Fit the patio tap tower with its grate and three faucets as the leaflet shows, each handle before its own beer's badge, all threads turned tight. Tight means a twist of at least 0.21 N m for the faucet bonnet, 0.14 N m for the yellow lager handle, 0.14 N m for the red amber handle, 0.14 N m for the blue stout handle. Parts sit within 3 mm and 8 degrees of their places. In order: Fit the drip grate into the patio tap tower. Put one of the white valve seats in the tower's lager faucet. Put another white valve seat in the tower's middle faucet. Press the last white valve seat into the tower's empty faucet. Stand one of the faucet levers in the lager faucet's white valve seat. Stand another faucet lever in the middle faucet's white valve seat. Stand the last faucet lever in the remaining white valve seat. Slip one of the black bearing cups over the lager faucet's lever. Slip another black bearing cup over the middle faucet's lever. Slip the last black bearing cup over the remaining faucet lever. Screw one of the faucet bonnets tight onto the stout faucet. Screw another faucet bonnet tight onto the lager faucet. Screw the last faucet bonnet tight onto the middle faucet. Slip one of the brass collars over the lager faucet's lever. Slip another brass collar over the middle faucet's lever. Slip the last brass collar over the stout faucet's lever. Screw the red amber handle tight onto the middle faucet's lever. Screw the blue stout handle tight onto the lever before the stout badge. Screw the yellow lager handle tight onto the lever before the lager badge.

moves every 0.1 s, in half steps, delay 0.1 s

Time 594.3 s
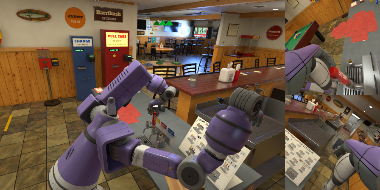C522 R608585392515597516579478557096t515488623i521606624m504606625r488607622e549608357 L531639515501600501588499452033t515478624i524430625m506430625r490459566e486568519

hold
hold
Lt500497500i500503500m500504500
Lt500496500i500504500
Lm500504500
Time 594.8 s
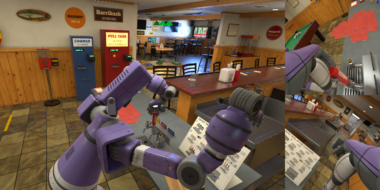C522 R608585392515597516579478557096t515488623i521606624m504606625r488607622e549608358 L531639515501600501588499452032t515477624i524430625m506430625r490459566e486568519

Lt500502500i500504500m500505500
Li500504500
Li500504500m500505500
Li500499500m501500500
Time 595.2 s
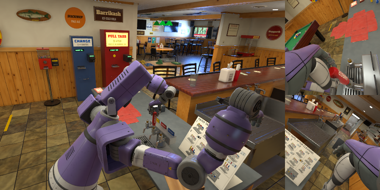C522 R608585392515597516579478557096t515488623i521606624m504606625r488607622e549608358 L531639515501600500588499452027t515477624i524435625m506436625r490459566e486568519

L500500500500508500500t501490498i499503499m500503498r500500499
L503500501500548500500t502481496i498507498m499507497r500500497e489502519
L501500502500592500500i499508498m499508497
L501500502500616500500t501483496i499509497m500508497r500500497e458500547
